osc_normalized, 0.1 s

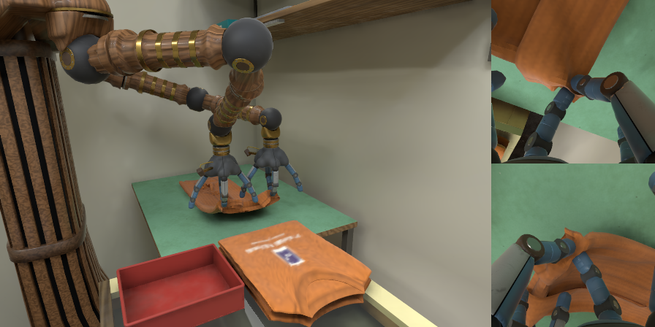R 456 -220 934, 0 1 -100, 27 96 1, 2, tips 0 -9 177, 116 0 177, 0 12 178, -116 0 177. L 657 -217 935, 1 0 -100, 27 96 1, 2, tips 0 10 178, 116 0 177, -1 -12 177, -116 0 177. Base. Camera 88 -1196 1377, 41 87 -28, 90 -43 -3

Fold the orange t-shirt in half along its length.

[0.005, -0.009, 0.042, 0.000, 0.000, 0.000, 1.00, 0.000, 0.000, 0.000, 0.000, 0.000, 0.000, 0.000, 0.000, 0.000, 0.000, 0.000, 0.000, -0.004, -0.005, 0.043, 0.000, 0.000, 0.000, 1.00, 0.000, 0.000, 0.000, 0.000, 0.000, 0.000, 0.000, 0.000, 0.000, 0.000, 0.000, 0.000, 0.000, 0.000, 0.000]
